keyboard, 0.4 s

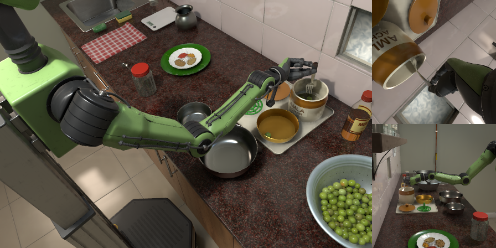R 342 700 790, 100 4 -1, 0 29 96, 0, tips 18 40 124, 21 53 126, 2 47 123, -10 38 59. Base. Camera 894, -11 76 64, 99 15 0

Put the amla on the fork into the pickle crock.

> r53 s11 k8 e1 j5
